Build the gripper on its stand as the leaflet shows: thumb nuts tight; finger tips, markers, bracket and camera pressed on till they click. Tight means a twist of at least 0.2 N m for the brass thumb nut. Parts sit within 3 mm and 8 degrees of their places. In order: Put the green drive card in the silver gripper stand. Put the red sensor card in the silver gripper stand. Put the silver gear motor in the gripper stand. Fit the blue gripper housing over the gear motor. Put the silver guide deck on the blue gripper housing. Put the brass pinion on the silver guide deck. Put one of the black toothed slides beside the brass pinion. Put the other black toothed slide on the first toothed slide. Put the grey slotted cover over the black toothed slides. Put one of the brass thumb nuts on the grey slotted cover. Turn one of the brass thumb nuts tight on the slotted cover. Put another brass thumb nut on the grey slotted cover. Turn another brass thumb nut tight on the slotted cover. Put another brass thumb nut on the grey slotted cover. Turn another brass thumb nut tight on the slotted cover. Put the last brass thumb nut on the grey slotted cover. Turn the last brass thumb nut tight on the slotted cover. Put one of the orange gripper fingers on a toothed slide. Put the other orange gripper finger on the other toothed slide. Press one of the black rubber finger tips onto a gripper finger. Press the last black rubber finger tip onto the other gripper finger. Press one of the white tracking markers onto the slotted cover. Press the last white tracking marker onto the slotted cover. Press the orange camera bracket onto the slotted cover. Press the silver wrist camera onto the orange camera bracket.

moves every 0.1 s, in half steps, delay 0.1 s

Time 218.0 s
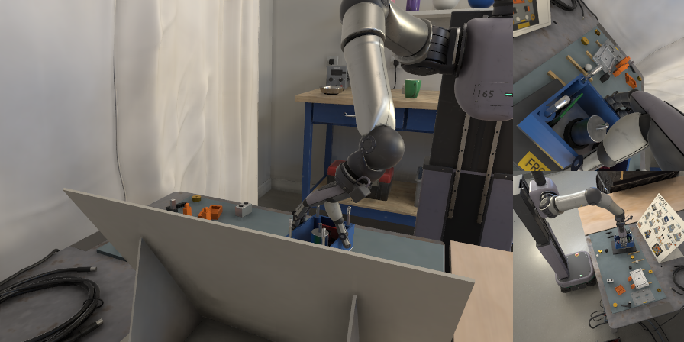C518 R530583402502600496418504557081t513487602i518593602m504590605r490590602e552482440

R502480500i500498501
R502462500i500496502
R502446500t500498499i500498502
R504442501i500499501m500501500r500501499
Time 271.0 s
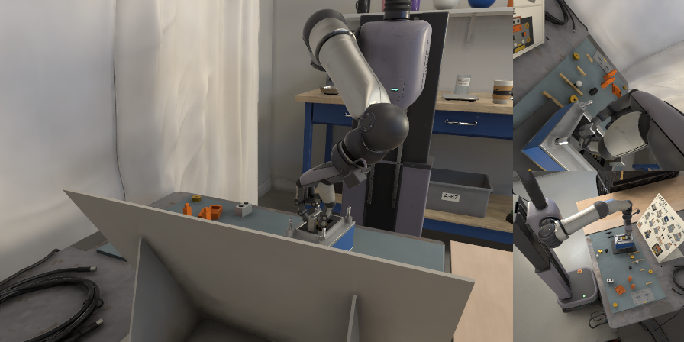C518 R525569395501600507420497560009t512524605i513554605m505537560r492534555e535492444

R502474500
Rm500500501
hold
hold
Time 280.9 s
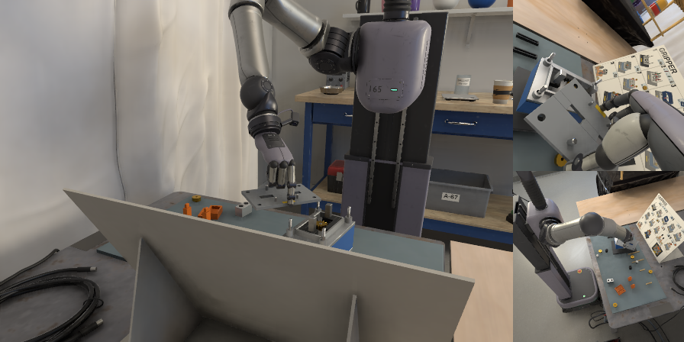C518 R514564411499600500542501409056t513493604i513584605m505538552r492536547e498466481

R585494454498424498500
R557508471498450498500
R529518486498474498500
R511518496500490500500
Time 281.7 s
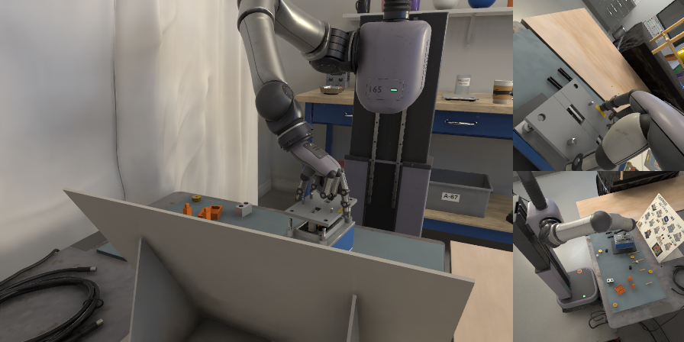C518 R530566402500600500582500443056t513493604i513584605m505538552r492536547e502475469

hold
R500502502498502500500
R498508500496502499500
R498512500
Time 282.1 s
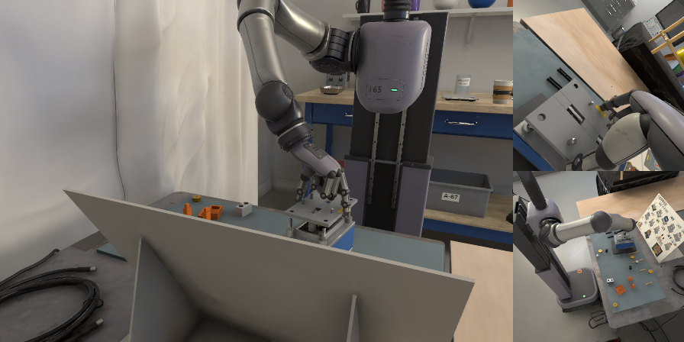C518 R530566402500600500582500443056t513493604i513584605m505538552r492536547e501475469

R500516500
R502522500
R502526500
R502524500
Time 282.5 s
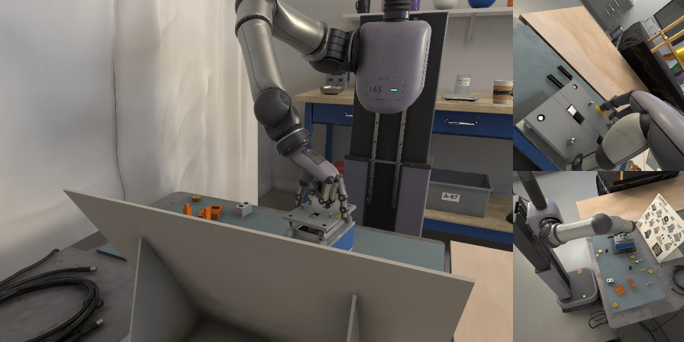C518 R530569402501600499582499443056t513493604i513584605m505538552r492536547e500478469

R502520500
R502512500
hold
hold
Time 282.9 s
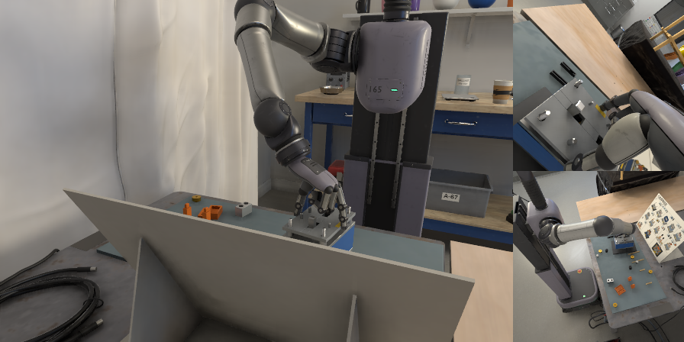C518 R530573402501600499582499442056t513493604i513584605m505538552r492536547e500481468

hold
Rt500509502i500492502
Rt501500500i500499500
Rt500498500i500501500
Rt500497500i500502500
Rt500497499i500503499
Rt500497499i500504499m500499502r500499502
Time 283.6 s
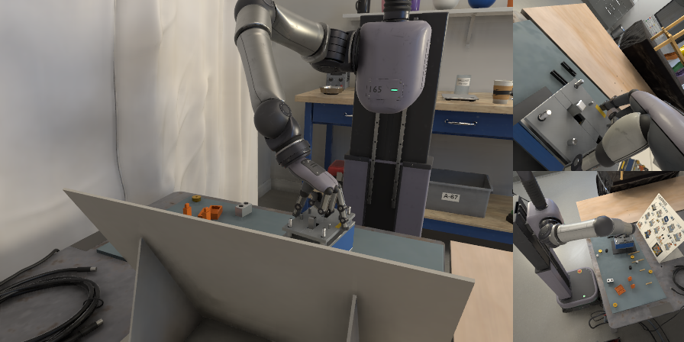C518 R530573402501600498582499443061t513489603i513587604m505538552r492536547e500481468

Rt500499500i500502499m500499505r500499504
Rt500501500r500499504
Rm500500505r500499505
Rt500501500m500500505r500499504
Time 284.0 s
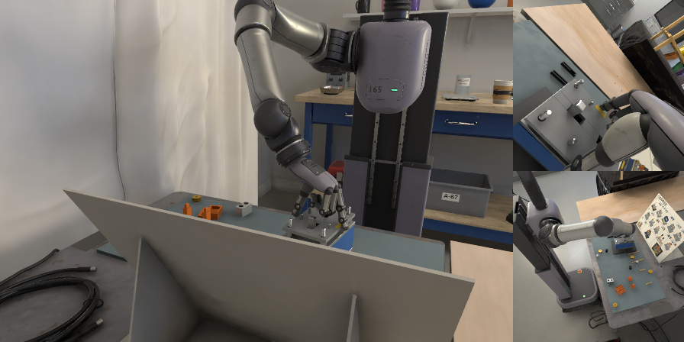C518 R530573402501600498582499443061t513489603i513587605m505537557r492535551e500481468

Ri500503499m500500505r500499504
hold
Ri500504499
Ri500502499
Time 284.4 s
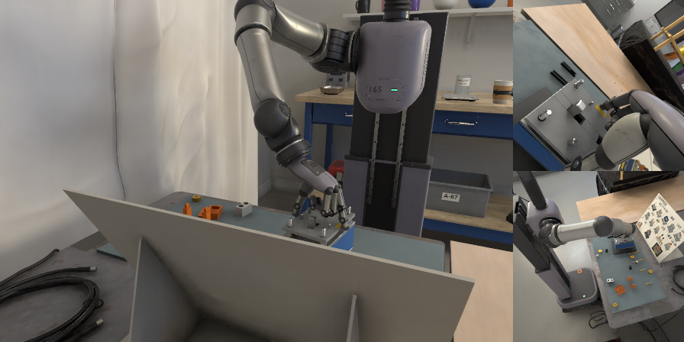C518 R530573402501600498582499443061t513489603i513588604m505537562r492533555e500481468

hold
hold
hold
hold
Ri500499500
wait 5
R502492500
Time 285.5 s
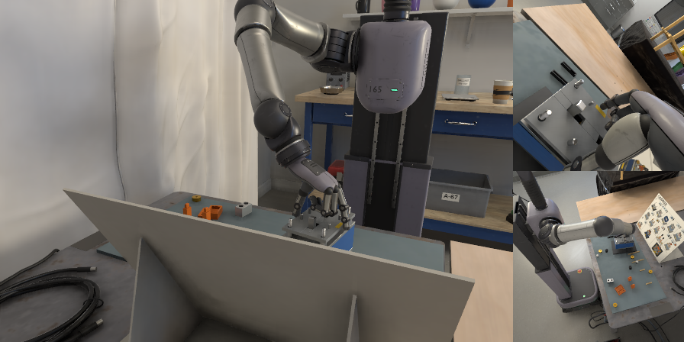C518 R530573402501600498582499443061t513489603i513589603m505537562r492533555e500481468

R502478500
R502466500
R504464501
R502470500
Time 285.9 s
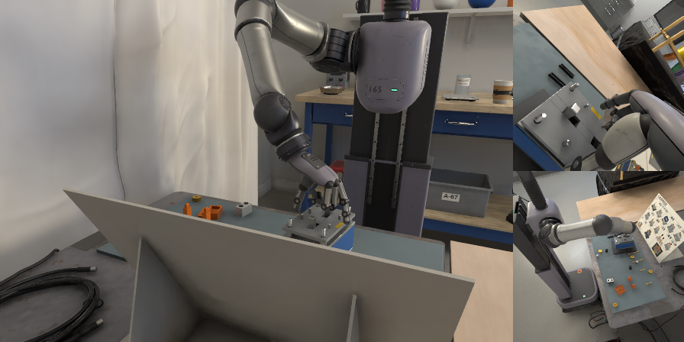C518 R530570402501600498582499443061t513489603i513589603m505537562r492533555e500479469

hold
R502492500
hold
hold
hold
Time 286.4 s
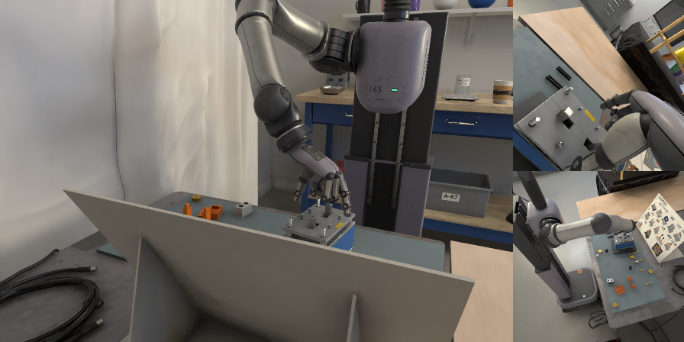C518 R530567402501600498582499443061t513489603i513589603m505537562r492533555e500476470

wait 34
Ri501501500m500500501
Ri503501500m499501513
Ri505501501m499512531
Ri506500501m499538540
Rm501550531
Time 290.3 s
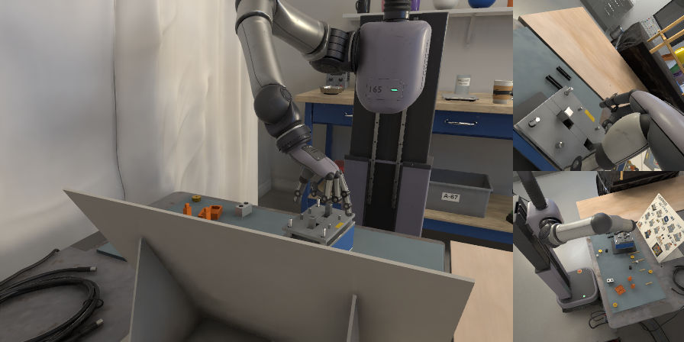C518 R530567402501600498582499443063t513489603i516590604m504540583r492533555e500476470

Rm501542514
Rm501523501
hold
hold
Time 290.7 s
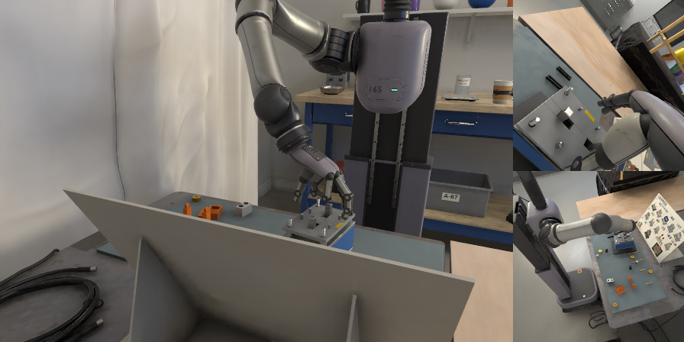C518 R530567402501600498582499443081t513489603i520589604m505588605r492533555e500476470

Rm500501500
hold
Rt500502501i500499500m500498500
R502488502t500515502i500491501m500490500
R498472502500502500500t500517501i500488501m500487500
R483458505500514500500i500486500m500487500
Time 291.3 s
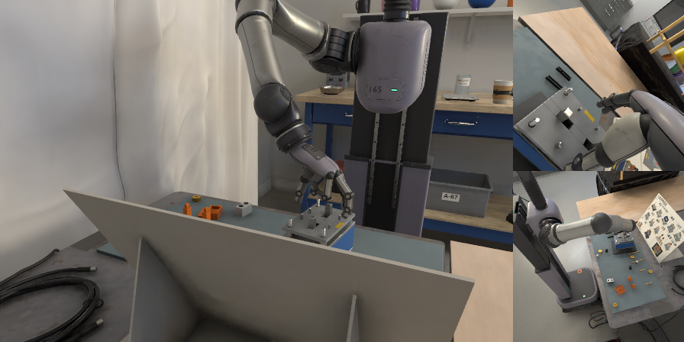C518 R530566402501600498582499443075t513496605i520584605m505584605r492533555e500476470

R461454510500530500500t500510500i500488500m500488500
R431466519502550500500t500507500i500488500m500488500
R401486525502568500500t500509500i500493500m500489500
R387516526502578500500t500508500i500499500m501500500
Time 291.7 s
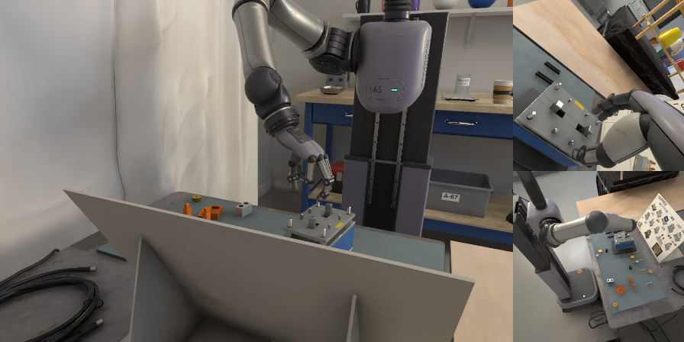C518 R521559404500600499568499427046t513510605i520569605m505569605r492533555e499470476

R387546526502578500500t500503500i500497500m500497500
R410578522502564500500t500501500i500498500
R442606515502542500500t500505499i500495500m500494499r500501498
R470618508502522502500t500501500i500499500m500499500r500501500
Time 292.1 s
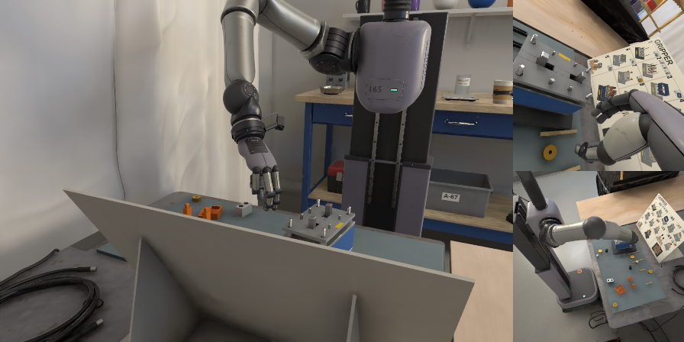C518 R503568408501600500531500405038t513515605i520566605m505565605r492533555e495470482

R489618504t500506500i500497500m500498500r500500499
R500600502t500498500i500499500m500500501r500500501
R502574502t500498500
R502544502498500500500r500500501
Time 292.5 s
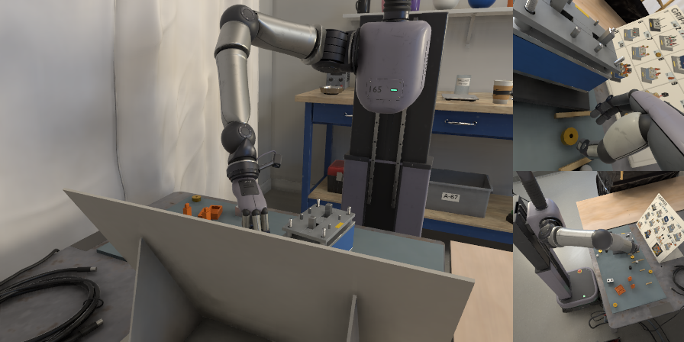C518 R500588409500600501525501403033t513518604i520563605m505563605r492534555e491486479

R504520501
R504506501
hold
hold
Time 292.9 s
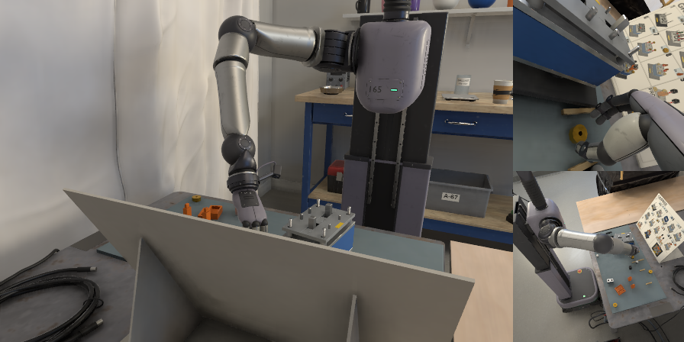C518 R501592409500600500525500403035t513515604i520563605m505563606r492534555e490492479

R502500500
R502512500
R500524500
R500532500
R500532500
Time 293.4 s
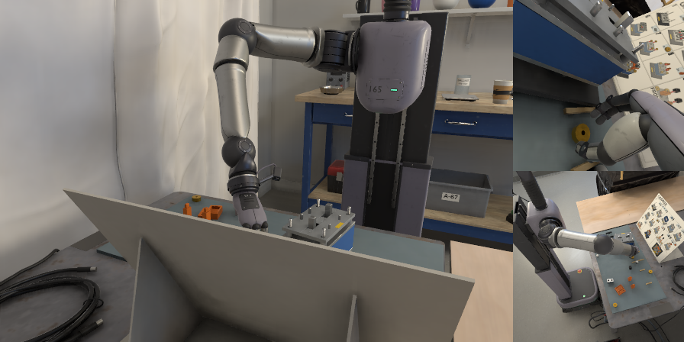C518 R501594409501600500525500403035t513515604i520563605m505563606r492534555e489494479

R502522500
hold
hold
Rt500504500i500496500m500495500
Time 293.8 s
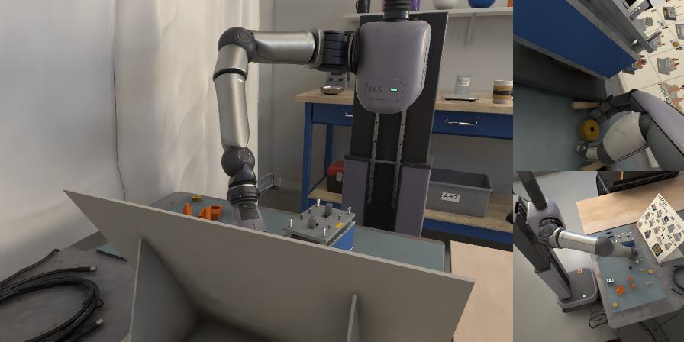C518 R500599409501600500525500403035t513515604i520563605m505563606r492534555e489498478

Rt500505500i500495500m500494500
hold
Rt500504500i500495500m500494500
Rt500504500i500495500m500494500
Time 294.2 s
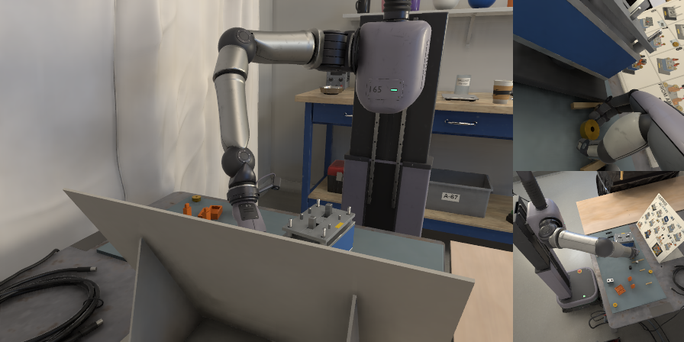C518 R500599409500600500525500403026t513519604i520559605m505558606r492534555e489498478

Ri500495500m500494499
Rt500499500i500495500m500499499
Rt500503500i500499500m500497499
Rt501511498i500497499m500495498r500500498
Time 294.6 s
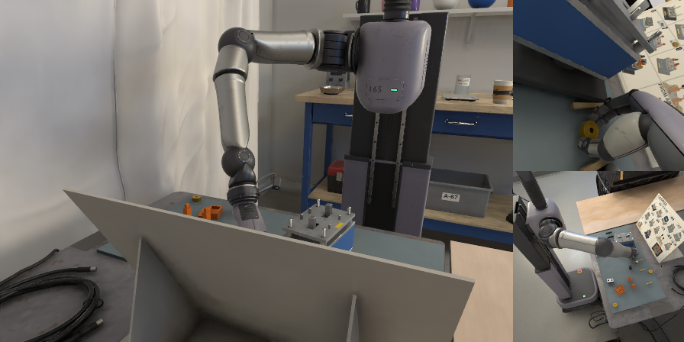C518 R500599409500600500525500403021t513520605i520554606m505554606r492534555e489498478

Rt502517496i499495498m499492498
Rt501513496i499495498m500494498r500500497
Rt501513496i499493498m500493497
Rm500493497r500500498
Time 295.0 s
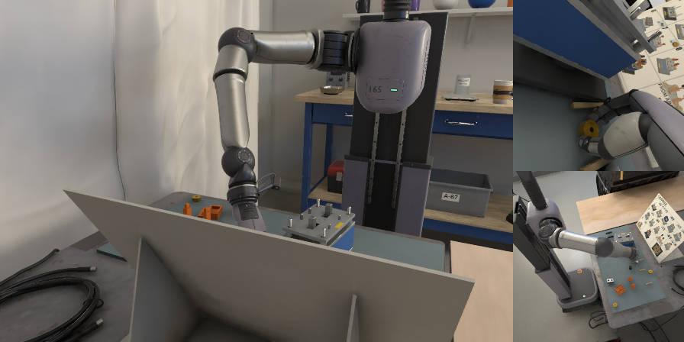C518 R500599409500600500525500403019t513523604i520555605m505553606r492534553e489498478

Rt501513496r500500498
Rt501514496r500500498
Rr500500498
R502494500t501515496i499492498m500493497r500500498
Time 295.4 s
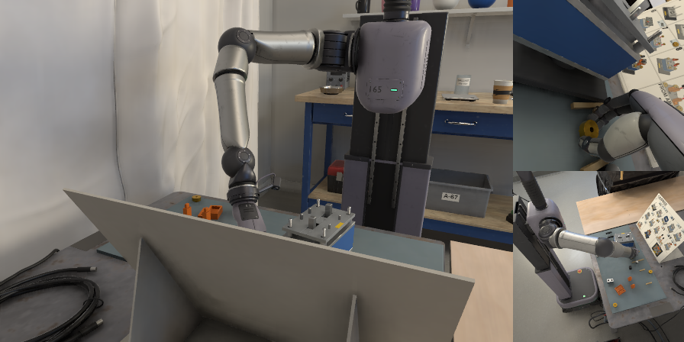C518 R500599409500600500525500403018t513523604i520554605m505553605r492534551e489498478

R502484500m500492497r500500498
R502468500r500501498
R502444500
R502424500t501516495r500501499
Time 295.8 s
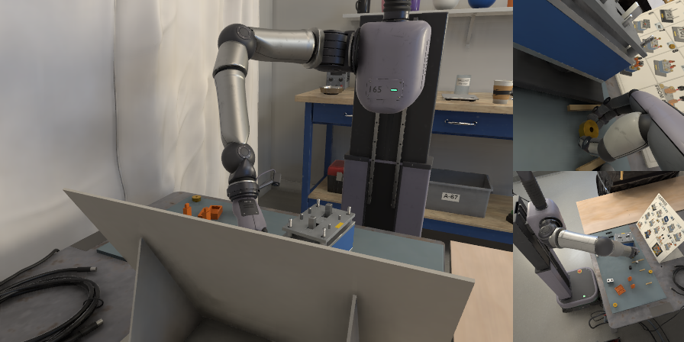C518 R500596409500600500525500403018t513522604i520554605m506552605r492535548e489496479

R504406499
R504398501t501517495i498491497r500501499
R502400500t502518495m499491497
R502412500
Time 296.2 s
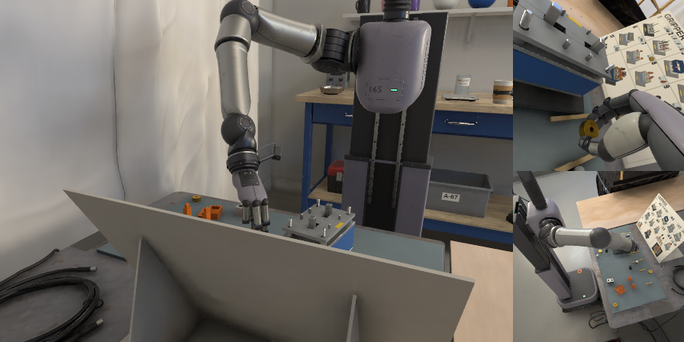C518 R501580409500600500525499403018t513523604i520554605m506553605r492536547e491483480

R502432500
R502452500
R502472500
hold
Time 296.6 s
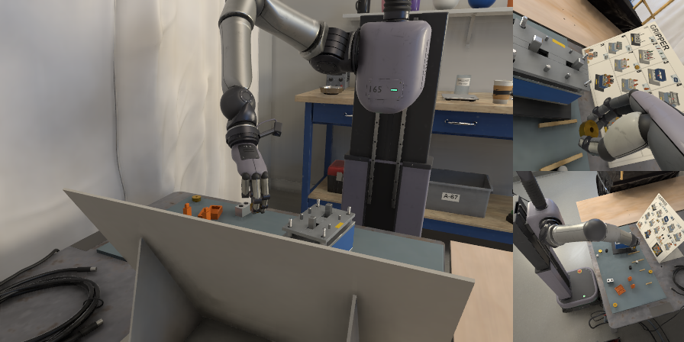C518 R501569409500600500525500403018t513523604i520554605m505552606r492536547e494472482

hold
hold
B500501500
B500509500
B501520500
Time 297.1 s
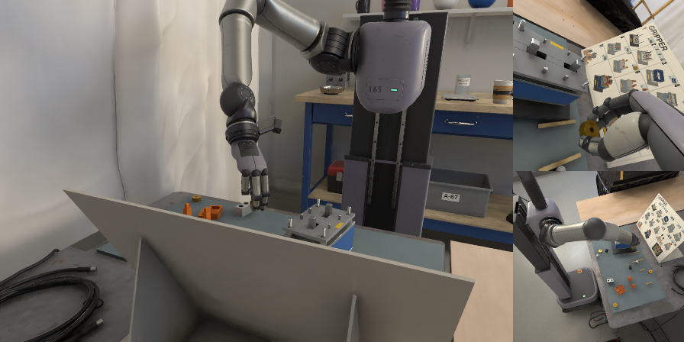C518 R501568409501600500525500403018t513523604i520554605m505552606r492536547e495471482

B501526500
R509498498502500502500 B501521500
hold
hold
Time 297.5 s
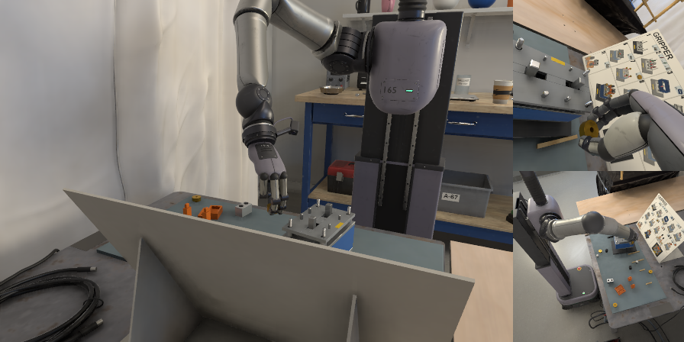C518 R510568404500600500525500403018t513523604i520554605m505552606r492536547e503471478

R491500506
hold
hold
hold
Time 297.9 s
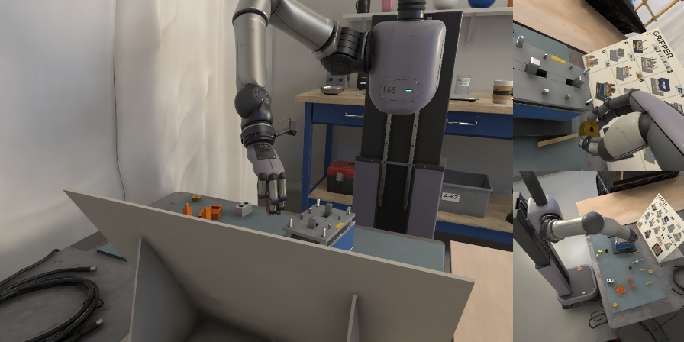C518 R508568405500600500525500403018t513523604i520554605m505552606r492536547e503471478

hold
hold
R505484497500496500500
R514470491500486500500
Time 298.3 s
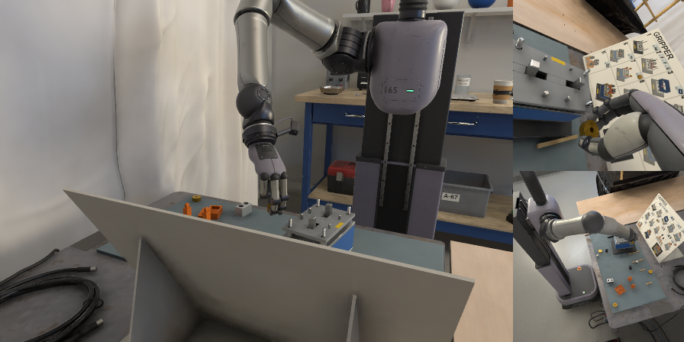C518 R508568405500600500525500403018t513523604i520554605m505552606r492536547e503471478

R534464474500460500500
R552470456500430500500
R570478439500406500500
R575484432500394500500
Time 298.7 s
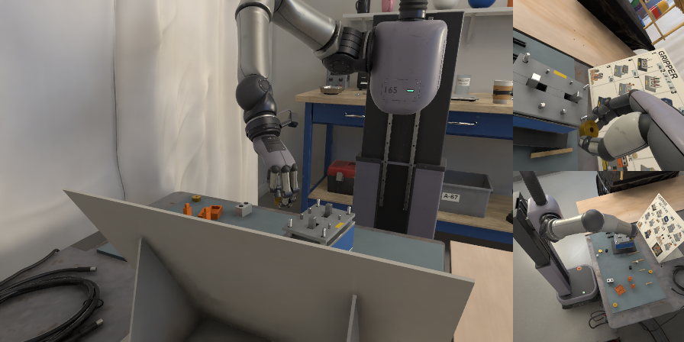C518 R513563401500600500545500411018t513523604i520554605m505552606r492536547e504471476

R575490434500398500500
R569498443498410498500
R548510463498438498500
R528520481498466500500
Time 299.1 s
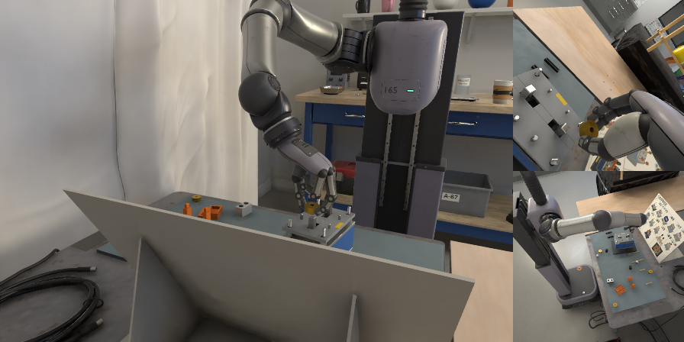C518 R525561389500600500588501453018t513523604i520554605m505552606r492536547e509482462

R511518494500488500500
hold
hold
hold
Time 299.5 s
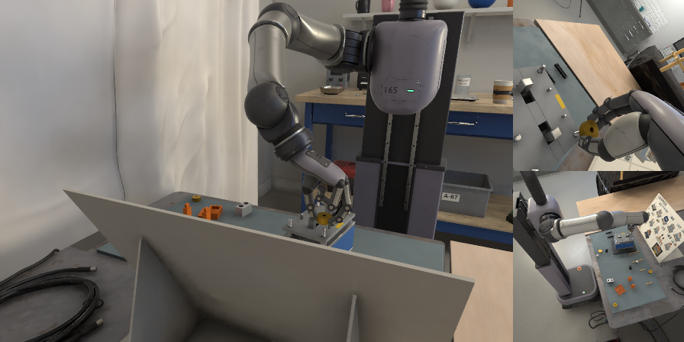C518 R529564386500600500594500466018t513523604i520554605m505552606r492536547e512488457

hold
R502506500
R504512501
R504518501t501517495i498490497m500492497
R504518501
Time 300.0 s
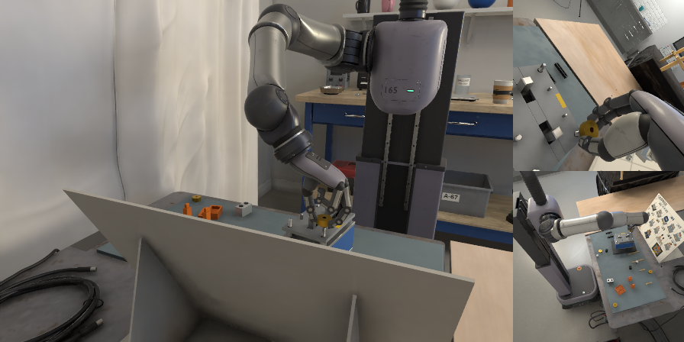C518 R529566386500600500594500466018t513523604i520554605m505552606r492536547e512488457

R502516500
R502514500
hold
hold
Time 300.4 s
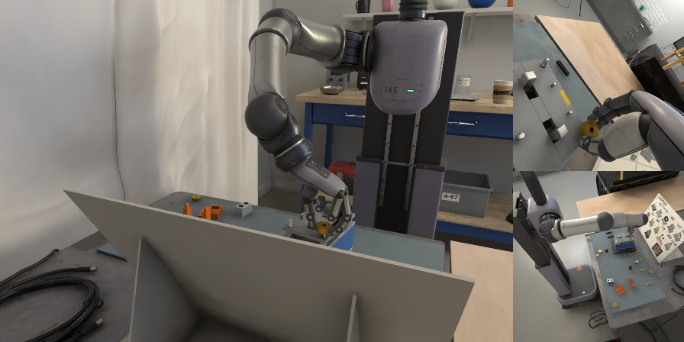C518 R529569386500600500594500466018t513523604i520554605m505552606r492536547e513491456

hold
hold
R502500500e512490490
Re522482484
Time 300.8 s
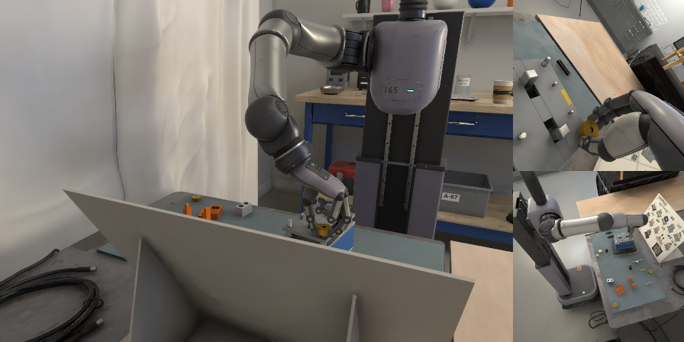C518 R529569386501600500594500466018t513523604i520554605m505552606r492536547e512491456

Re530474482
Re533476480
R502498502500504502500e530474484
R500498502500524502500e514466501
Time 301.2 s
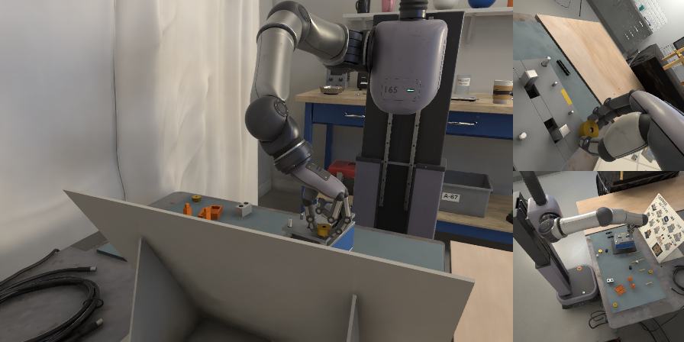C518 R529569386500600500594500466018t513523604i519554605m505552606r492536547e517487453

R499496504500550502500
R499496504500584500500
R499496504498608500500
R501496504498624500500
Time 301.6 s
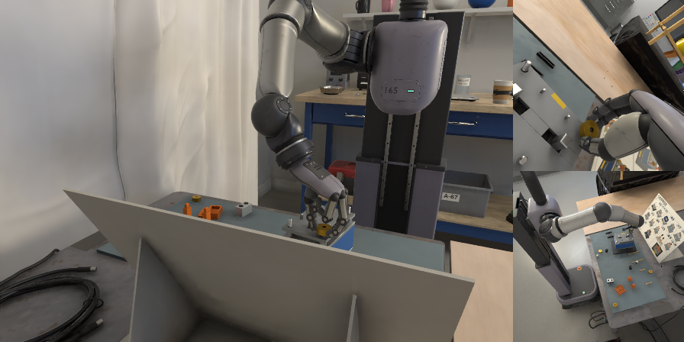C518 R529569386500600500577500436018t511523604i519554605m505552606r492536547e518480455

R501496504500630500500
R503496505500630500500
R504496503500630500500e537468489
R504496503500630500500
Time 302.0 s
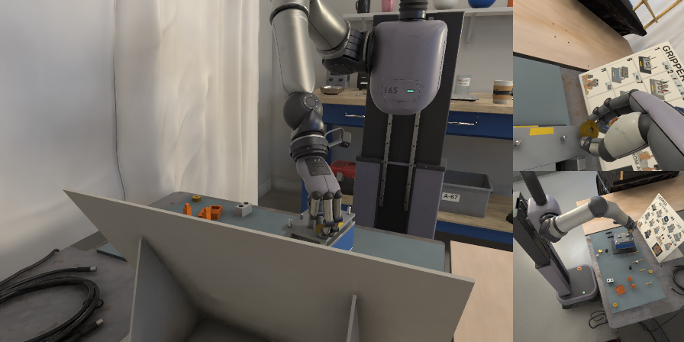C518 R529569386500600500510500400017t511523604i520554605m505552606r492536547e519471459

R504498503500630500500e567488463
R504498503500630502500
R505496503500630502500
R506496501500630500500
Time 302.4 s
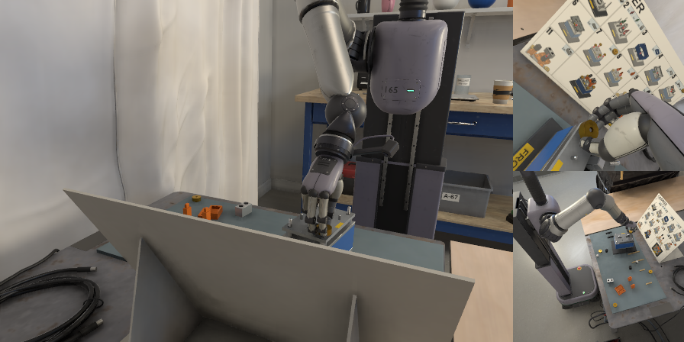C518 R528569386500600499436499423017t511523604i520553605m505552606r492536547e529468453

R506498501500630500500t504518495
R506498499500630500500e530566461
R506498499500626500500
R506498499500606498500
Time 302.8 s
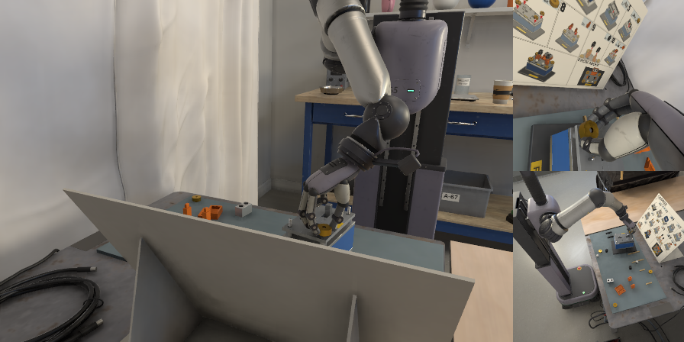C518 R528569386499600500400499492017t511523604i519553605m505552606r492536547e537475446

R506498499500580498500t503513497i499493498m500495498
R504498499498546500500t501503499i500498499m500498499
Rt500499500i500501500m500501500
R504498499498506500500t500497500i500502500m500502500
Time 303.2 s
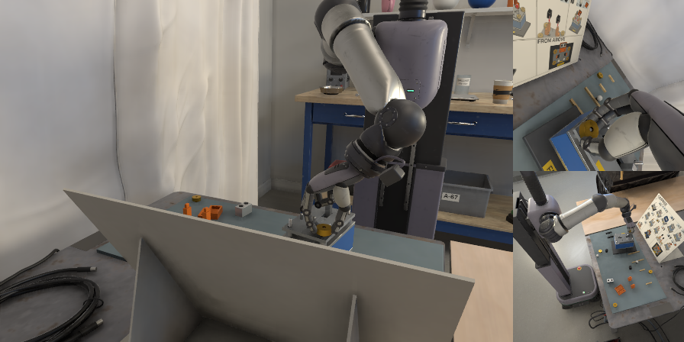C518 R529569387500600500407500536019t511523604i520555606m505553606r492536547e540486442

Rt500496500i499503500m500503500
Rt500495500i499504500m500504500
Rt501498500m500506499r500499504
Ri500502500r500498505
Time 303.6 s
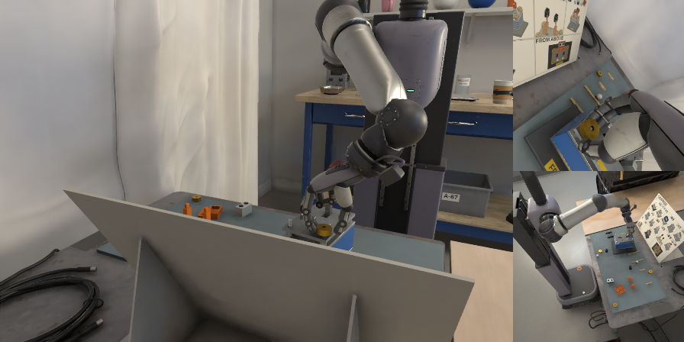C518 R529569386500600500407500537027t511519604i519559606m505557606r492536547e540486441

Rm500502499r500498506
Ri501500500r500499505
R500496502500496500500t501500500m500499500
R500486502500478500500
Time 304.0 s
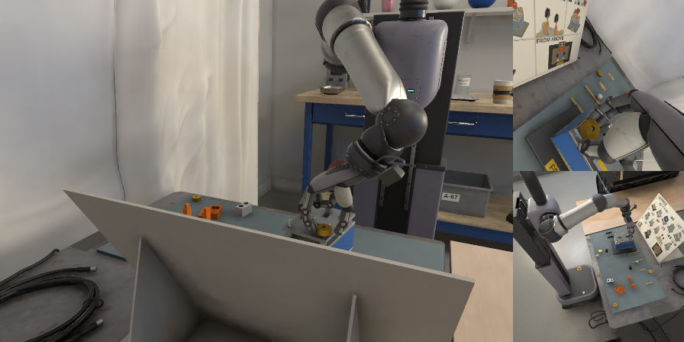C518 R529569386500600500407500537029t512519604i520560606m505560605r492534554e540486441

R502478500500452502500r500500501
R502472500500420502500
R502472502500396500500
R501480504502384500500
